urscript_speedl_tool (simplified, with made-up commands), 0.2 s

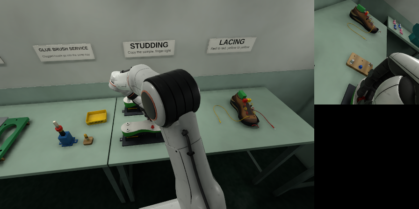R -33 616 579, 0 100 1, 100 0 0, 4, tips 21 52 176, 34 77 178, 9 78 178, -15 61 80, -31 59 72. Base. Camera 761, 0 67 75, 100 0 0

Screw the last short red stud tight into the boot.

speedl(in_tool([-0.001, -0.002, 0.001, 0.01, 0.01, 2.03]), a=5)
rq_move(255)
set_thumb([0.000, 0.000, 0.000])
set_index([0.000, 0.000, 0.000])
set_middle([0.000, 0.000, 0.000])
set_ring([0.000, 0.000, 0.000])
set_little([0.000, 0.000, 0.000])
set_base([0.000, 0.000, 0.00])
